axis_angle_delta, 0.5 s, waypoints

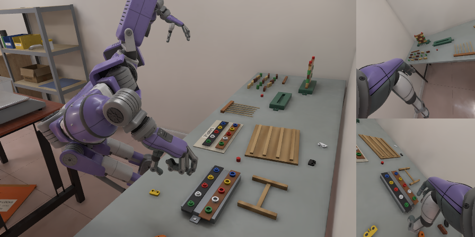R 240 -628 122, 0 0 -100, 97 -25 0, 40, tips 15 9 115, 15 85 116, 6 43 74, -10 40 66. L 391 349 309, 0 0 -100, -100 0 0, 96, tips 15 12 123, 21 -106 124, 4 -106 125, -13 -107 122. Camera 202 -1178 541, 9 90 -43, 99 -13 -6

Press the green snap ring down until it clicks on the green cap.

right position: -1.4 1.0 0.7; rotation: 0.69 0.03 -0.73 0.7; gripper: 4.0; thumb: 0.0 0.0 0.0; index: 0.0 0.0 0.0; middle: 0.0 0.0 0.0; ring: 0.0 0.0 0.0
left position: 0.0 0.0 0.0
